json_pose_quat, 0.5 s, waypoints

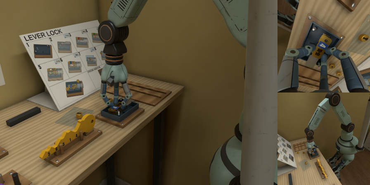R 432 104 43, 0 3 -100, 97 23 1, 22, tips 0 -33 146, 10 7 147, -10 7 147. Base. Camera -184 575 442, 66 -63 -42, -69 -72 0
{"arm": {"position": [0.432, 0.104, 0.043], "rotation": [0.010, -0.620, -0.785, -0.013], "gripper": 0.022, "thumb": [0.000, -0.033, 0.146], "index": [0.010, 0.007, 0.147], "middle": [-0.010, 0.007, 0.147]}, "base": [0.000, 0.000, 0.000]}

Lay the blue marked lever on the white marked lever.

{"arm": {"position": [0.432, 0.104, 0.039], "rotation": [0.009, -0.622, -0.783, -0.013], "gripper": 0.008, "thumb": [0.000, -0.028, 0.145], "index": [0.009, 0.004, 0.146], "middle": [-0.009, 0.003, 0.145]}}
